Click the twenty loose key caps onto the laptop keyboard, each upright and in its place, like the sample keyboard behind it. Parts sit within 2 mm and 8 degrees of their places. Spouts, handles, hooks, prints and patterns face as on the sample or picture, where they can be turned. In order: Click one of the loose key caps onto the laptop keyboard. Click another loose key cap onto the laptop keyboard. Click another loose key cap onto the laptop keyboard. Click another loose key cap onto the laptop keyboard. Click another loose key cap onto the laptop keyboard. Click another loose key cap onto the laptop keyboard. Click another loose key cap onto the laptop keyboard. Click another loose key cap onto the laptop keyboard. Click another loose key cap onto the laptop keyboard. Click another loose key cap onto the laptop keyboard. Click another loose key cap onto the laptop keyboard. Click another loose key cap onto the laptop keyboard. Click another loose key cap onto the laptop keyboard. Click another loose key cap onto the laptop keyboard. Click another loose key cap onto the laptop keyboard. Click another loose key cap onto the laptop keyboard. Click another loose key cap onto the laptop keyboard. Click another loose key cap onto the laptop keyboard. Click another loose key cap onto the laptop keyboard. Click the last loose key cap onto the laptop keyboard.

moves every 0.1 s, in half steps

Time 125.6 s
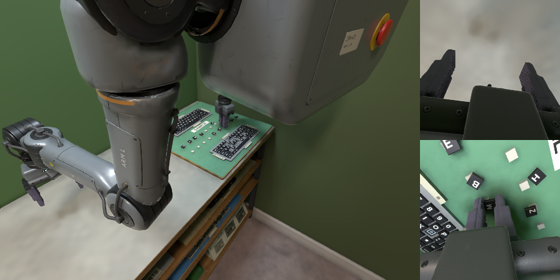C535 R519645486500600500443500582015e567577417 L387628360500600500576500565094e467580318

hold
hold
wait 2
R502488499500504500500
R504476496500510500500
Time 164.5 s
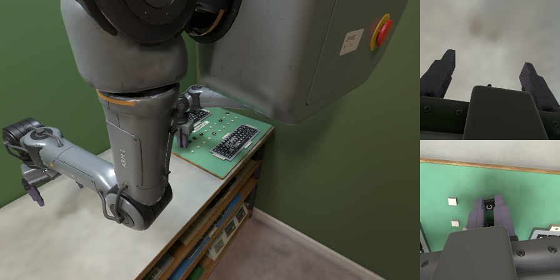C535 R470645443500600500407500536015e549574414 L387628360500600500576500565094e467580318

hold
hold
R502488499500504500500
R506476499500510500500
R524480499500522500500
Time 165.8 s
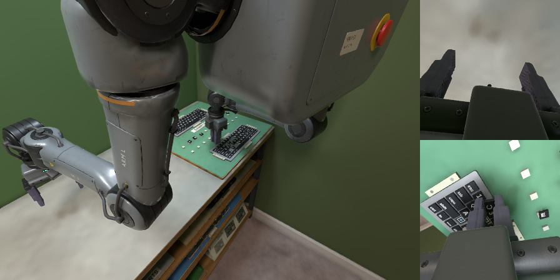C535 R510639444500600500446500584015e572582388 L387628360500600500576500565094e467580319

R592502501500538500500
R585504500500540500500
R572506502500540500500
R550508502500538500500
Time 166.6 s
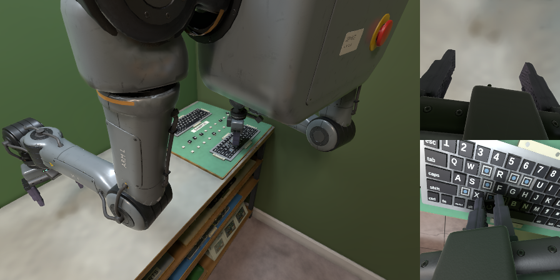C535 R530641444500600500528500596015e584580375 L387628360500600500576500565094e467580318

R500500500502602499500
R500500500500600500500
R500500500501600502500
R498500501500602500500
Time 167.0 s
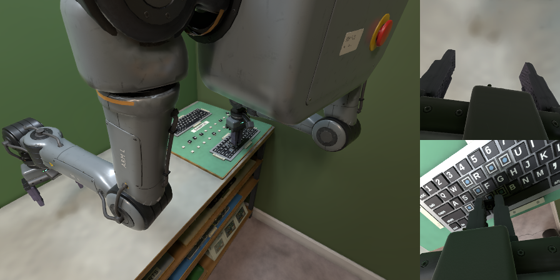C535 R530641444500600500587500549015e588579375 L387628360500600500576500565094e467580318

R500500500500602500500
R500500500500602500500
R500500500500602500500
R500500500500602500500
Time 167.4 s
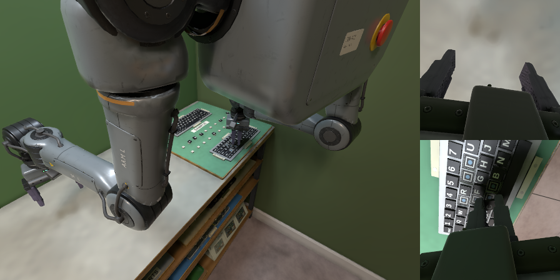C535 R530641444500600500596500473015e589579376 L387628360500600500576500565094e467580318

R500500500500594500500
R500500500500558500500
R500500500500520500500
hold
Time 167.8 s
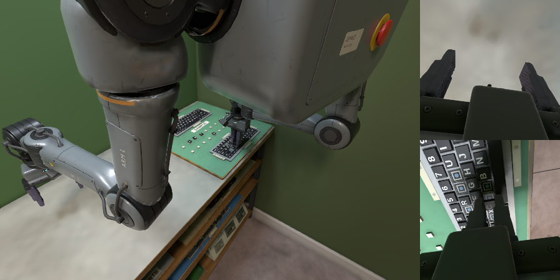C535 R530641445500600500580500441015e590579378 L387628360500600500576500565094e467580318

hold
R498510501
R498518501
R500516500
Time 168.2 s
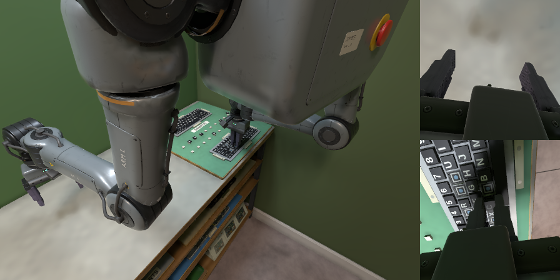C535 R530644445500600500581500441015e589580378 L387628360500600500576500565094e467580318

R500510500500500500510
R502506499500500500507
R500502500
hold
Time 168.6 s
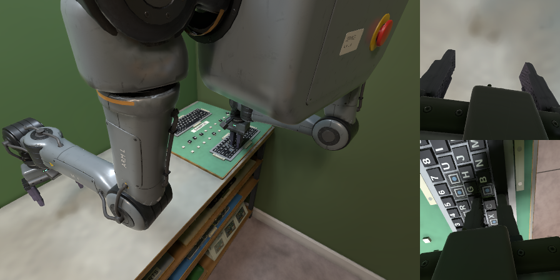C535 R530645444500600500581500441022e588580377 L387628360500600500576500565094e467580318

hold
hold
R496496502
R494492505
R489494510
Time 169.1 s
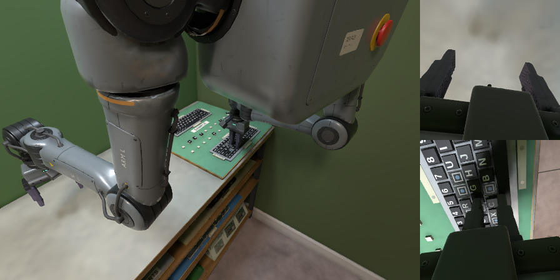C535 R529644445500600500581500441022e588580378 L387628360500600500576500565094e467580318

R484500512
R487508509
R493516504
R500518500
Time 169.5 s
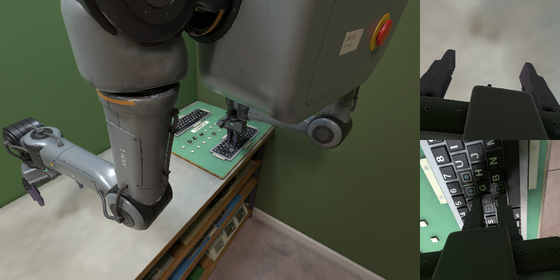C535 R527645447500600500581500441022e586580380 L388628360500600500576500565094e467580318

R500520500
hold
hold
hold
R500502500502502499500
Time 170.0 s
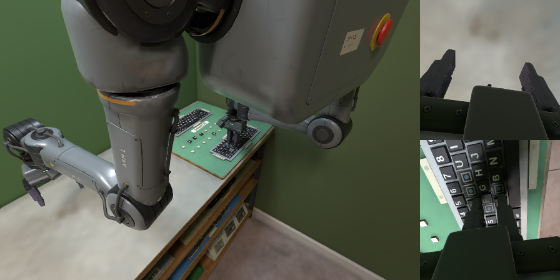C535 R527645447500600500581500441022e586580380 L388628360500600500576500565094e467580318

R501484506501504497500
R501478529503506496500
R501482555504510496500
R501488580504512496500
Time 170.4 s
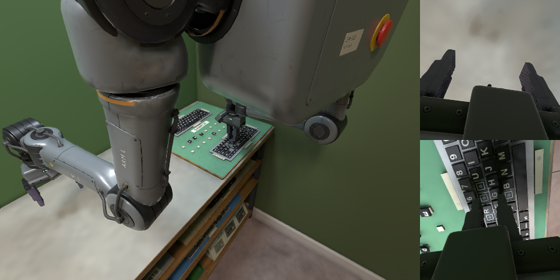C535 R527641455503600502577499436022e586581386 L387628360500600500576500565094e467580318

R500490600504512496500
R502492608504512494500
R503494610504512494500
R502496608504512496500
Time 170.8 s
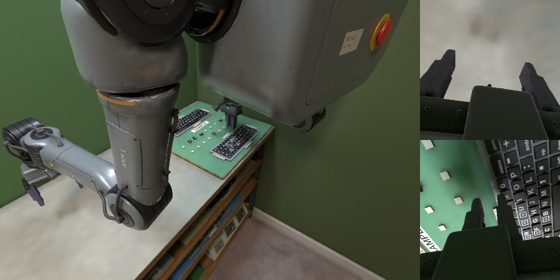C535 R527640479507600504571498429022e577581402 L387628360500600500576500565094e467580318

R501498606504512496500
R501498606504512496500
R502498608506512495500
R502500608506510495500
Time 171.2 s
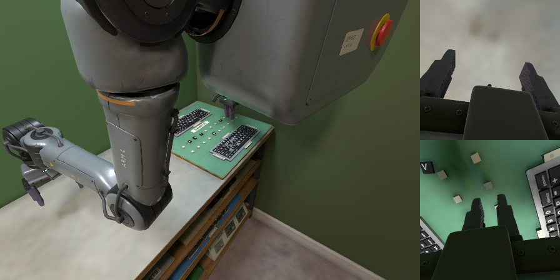C535 R528640503512599507564497423022e567576420 L387628360500600500576500565094e467580318

R503502606507510496500
R502504595507512496500
R500506580506512495500
R501506560506512495500
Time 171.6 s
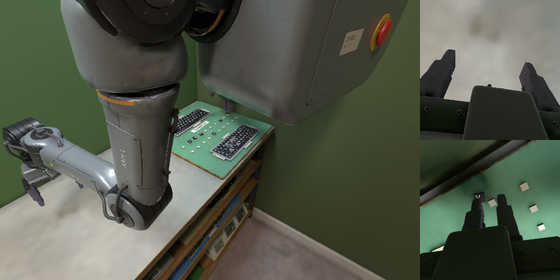C535 R528640522516598510557499418022e557566437 L387628360500600500576500565094e467580318

R502504539505510497500
R502506517504506498500
hold
hold
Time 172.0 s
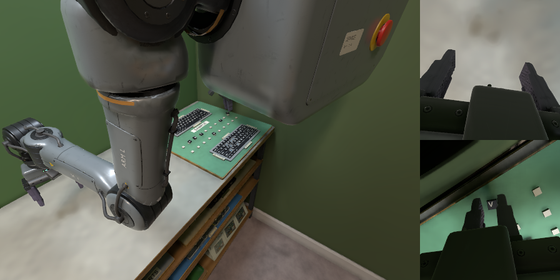C535 R528641526518598511553500415022e554561442 L387628360500600500576500565094e467580318

hold
R502514499
R504526500
R505524502
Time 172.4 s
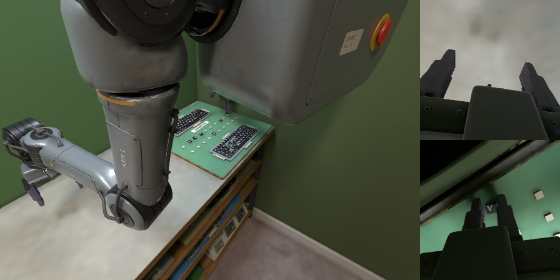C535 R529645526518598511553500415022e553560443 L387628360500600500576500565094e467580318

R504514503
R501506502
hold
hold
R500500500500500500486
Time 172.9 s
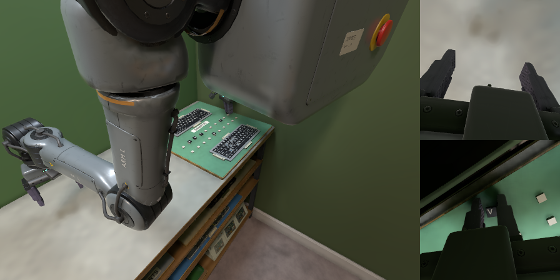C535 R529646526518598511553500415022e553560443 L387628360500600500576500565094e467580318

hold
hold
hold
hold
hold
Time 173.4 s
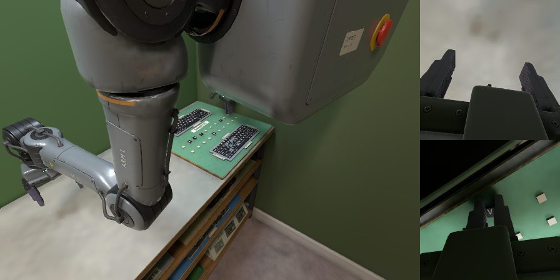C535 R529646526518598511553500415015e553559444 L387628360500600500576500565094e467580318

R496482497500496500500
R495468489498490501500e524526477
R496474469496480504500e538542459
R501486448496470506500
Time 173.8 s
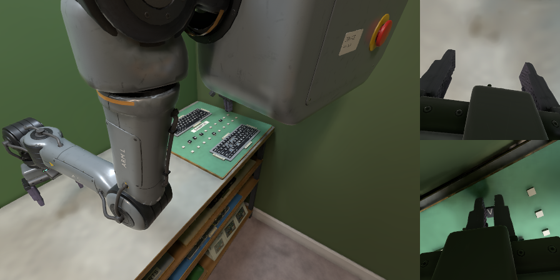C535 R528641522514598511563500422015e558565438 L387628360500600500576500565094e467580318

R504494422496464506500
R503494403495462507500
R503494394496462506500
R504496395496462506500
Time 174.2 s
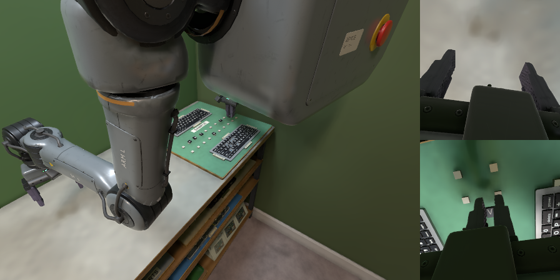C535 R529639501506599512582502443015e569577419 L387628360500600500576500565094e467580318

R504500395496462506500
R504500395499462507500
R504500395501462506500
R504502395501462506500
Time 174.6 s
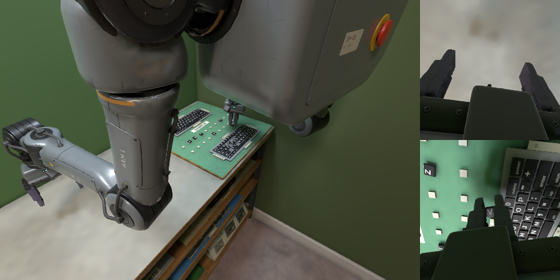C535 R530639478497599513595506469015e577582396 L387628360500600500576500565094e467580319

R501502397501464506500
R501504399501464506500
R501506408503462505500
R502506423504462507500
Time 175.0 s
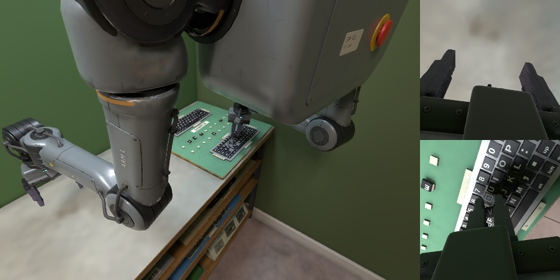C535 R530639457489599513599511497015e584580376 L387628360500600500576500565094e467580318

R502506445504464507500
R499506462504460504500
R500504482510438497500
R500502496513412491500
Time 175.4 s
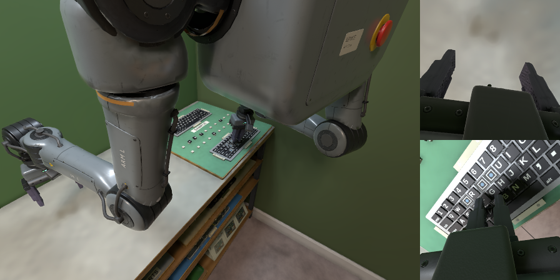C535 R531640450484598512592511538015e585577366 L387628360500600500576500565094e467580318

R501500502516402488500e525504528
R499500503515408490500
R500500500508444494500
R499500498504482498500
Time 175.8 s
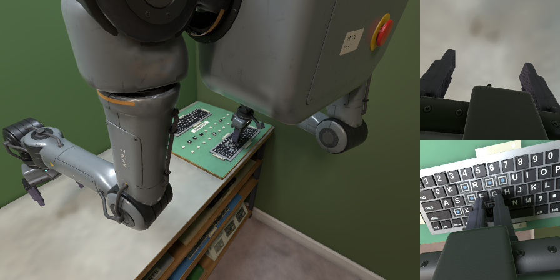C535 R530640450483598512559500581015e589578371 L387628360500600500576500565094e467580318

hold
hold
R501510502497500499500
R500518500
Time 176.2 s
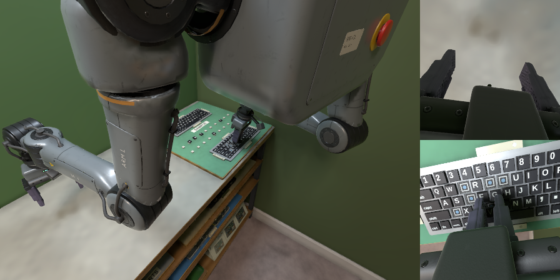C535 R531642450483598511559500581015e589578372 L387628360500600500576500565094e467580318

R500518500499502498500
R503512501502502499510
R502506499500500500507
hold
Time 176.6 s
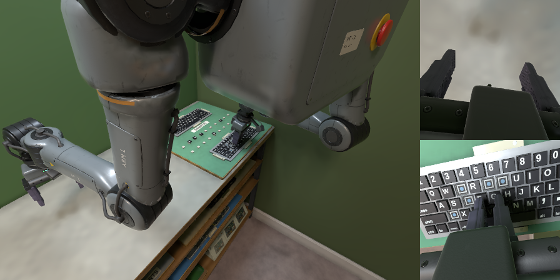C535 R531644450484598512559500580015e592578373 L387628360500600500576500565094e467580318

hold
hold
R501500502
hold
hold
